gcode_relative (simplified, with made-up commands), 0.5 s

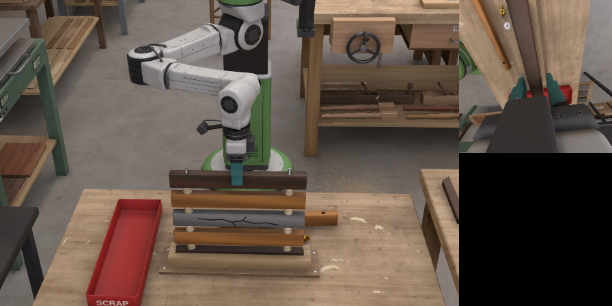R 832 9 1045, 0 0 -100, 100 1 0, 43. Base. Camera 2206 87 1967, -85 -6 -53, -6 100 -2

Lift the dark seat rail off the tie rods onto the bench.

G91 G1 X-0.2 Y0.2 Z-16.6
